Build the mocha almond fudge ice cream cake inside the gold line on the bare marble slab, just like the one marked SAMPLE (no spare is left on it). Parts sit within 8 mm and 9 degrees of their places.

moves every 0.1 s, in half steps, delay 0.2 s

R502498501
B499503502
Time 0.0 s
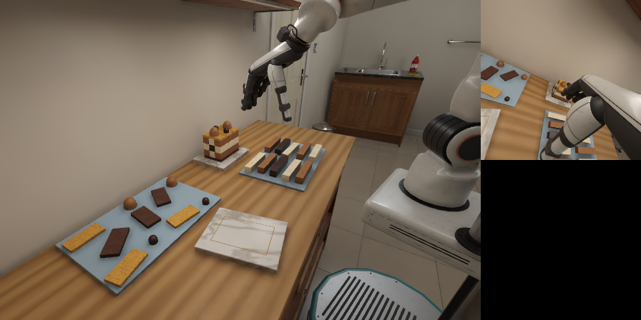C528 R516550424499600500432500573137t521485675i530648677m506649678r482650673l460647646e645473391

B498512507
B495525514
B492537520
B490546526
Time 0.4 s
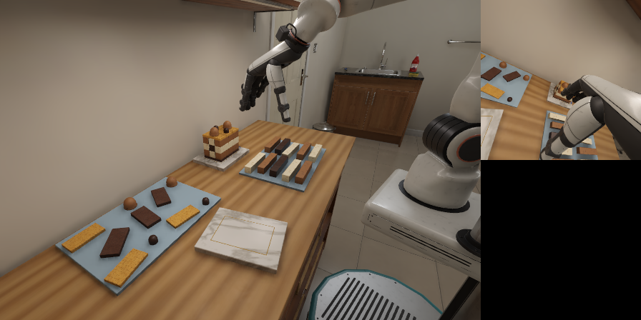C528 R513550418499600499430500572137t521485675i530648677m506649678r482650673l460647646e642473387

R501500496 B489553530
B487559533
B486562535
B486561535
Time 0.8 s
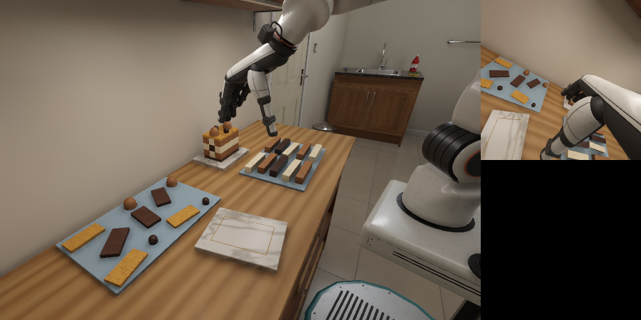C528 R497550386499600499424500565137t521485675i530648677m506649678r482650673l460647646e629473367

B487559534
B488554531
B490546527
B493537521
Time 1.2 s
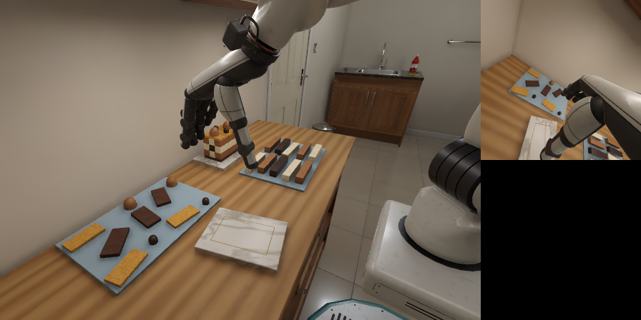C528 R482551346500600500418500557137t521485675i530648677m506649678r482650673l460647646e615473342

B495527516
B497515509
hold
hold
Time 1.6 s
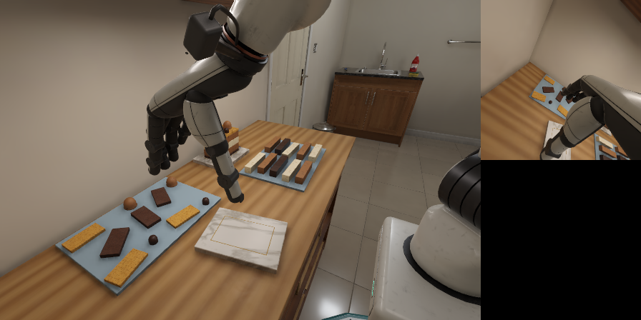C528 R477551328500600500415500553137t521484675i530648677m506649678r482650673l460647646e610473330

hold
hold
hold
hold
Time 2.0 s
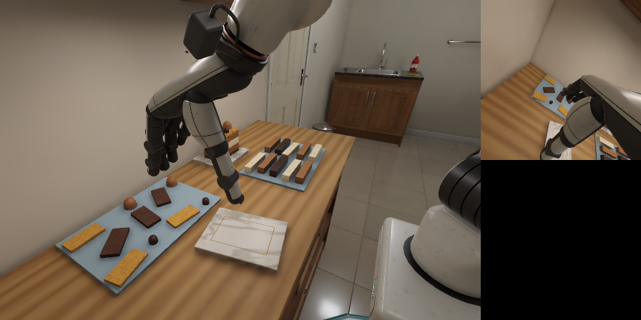C528 R477550328499600500415500553137t521484675i530648677m506649678r482650673l460647646e610473330

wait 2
Ri499500500m500493500r500499500
Ri496500500m500459494r500474501l501492504
Ri494500500m501424465r501432485l504456509
Ri493500499m503427439r503412443l509416484
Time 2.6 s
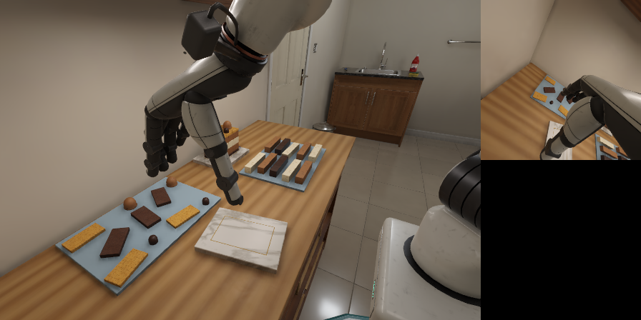C528 R477550328499600500415500553137t521485675i529649677m506645678r482649673l460647646e610473330

Rm504457437r503438428l509419444
Rm502487462r502476440l507455432
Rm500497486r501498474l502491458
Rm500499496l500502485
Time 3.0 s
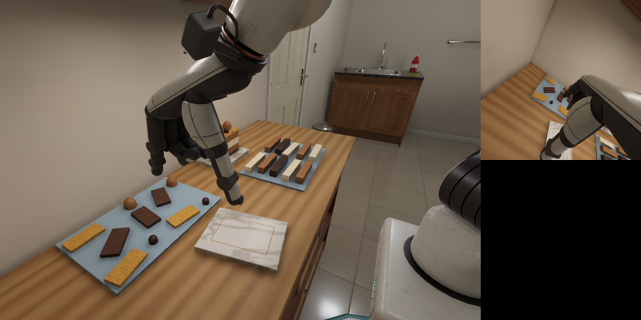C528 R477550328499600500415500553098t521484675i522644678m509564614r485557611l470555614e610473330

R500500503t500502501i500499500r500500497l500502495
R495506509501500498500t500507501i500494500l500501496
R486516517t500511501i500491500r500500498
R470534533505502497500t500514501i500492499
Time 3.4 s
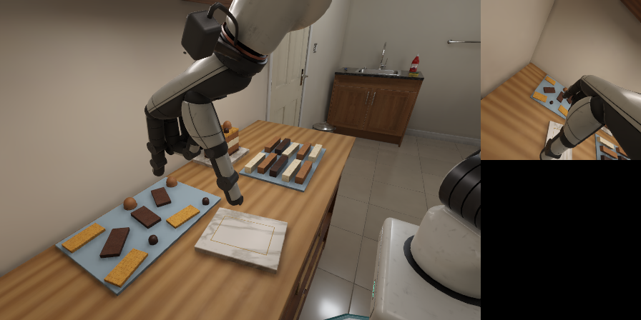C528 R477551329500600500415500553095t522485675i522640679m509562606r486557595l470555586e609473330

R458548548509504495500i500491499
R447560558511504496500i500496500
R445564561511504496500t499503498i499497500
R442566564512504495500t500499500i500497500
